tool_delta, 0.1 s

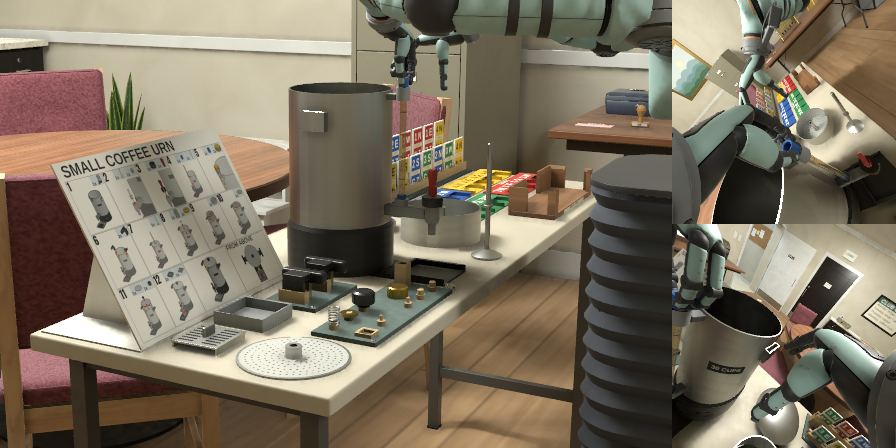R 158 209 2001, -31 93 -19, -93 -25 28, 81, tips 13 -10 103, 18 89 104, 3 90 105. L 120 196 1857, 5 100 5, -33 7 -94, 10, tips 12 -28 104, 20 -50 106, 5 -51 105. Base. Camera 548, 0 24 97, 100 0 0

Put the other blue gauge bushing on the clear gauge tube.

R500500500t500500500i500500500 L499500504500500500490t501490497i499507497m500505498 B500500500
